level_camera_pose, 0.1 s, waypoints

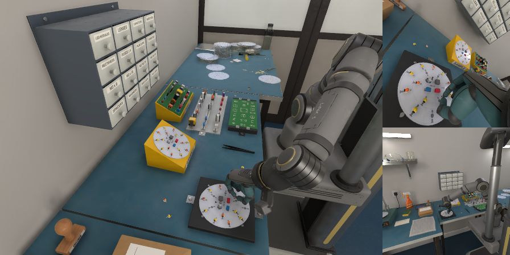R 123 464 342, 0 100 0, -64 0 77, 0, tips 15 28 91, 16 44 92, 6 36 59. Base. Camera 488, 1 58 82, 100 -1 0
R531616336500600500436500577000t500500500i500500500m500500500 B500500500

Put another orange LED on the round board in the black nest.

R531618336500600500431500572000t500502500i500498499 B500499500
